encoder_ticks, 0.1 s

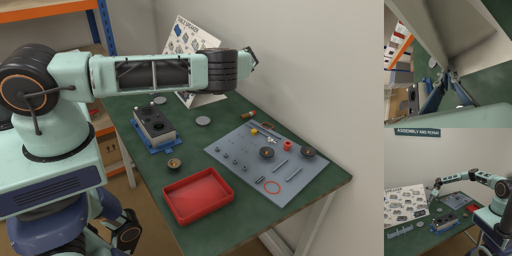R joints 16 93 70 66 -32 63 -52, 516 337 71, -38 64 -67, 87 1 -49, 3. Torso joints 412. Base. Camera 119 -537 635, 31 72 -62, 91 -42 -3
2235,3110,2840,2801,1680,2769,1456,3,412,0,0,2048

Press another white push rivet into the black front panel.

2235,3109,2840,2802,1680,2768,1456,26,412,0,0,2048
